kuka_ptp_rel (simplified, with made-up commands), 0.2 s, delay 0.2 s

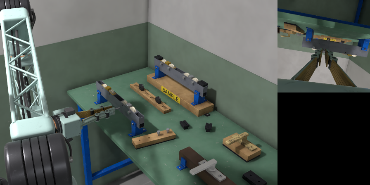R joints -63 69 126 75 -90 -167, 611 412 103, 97 -22 -6, 22 98 -3, 12. Torso joints 195. Base. Camera -284 -630 991, 62 60 -50, 69 -72 0

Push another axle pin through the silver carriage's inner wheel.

PTP_REL {A1 0.41, A2 0.22, A3 -0.27, A4 -0.52, A5 -0.56, A6 0.03}
GRIP(0.0)
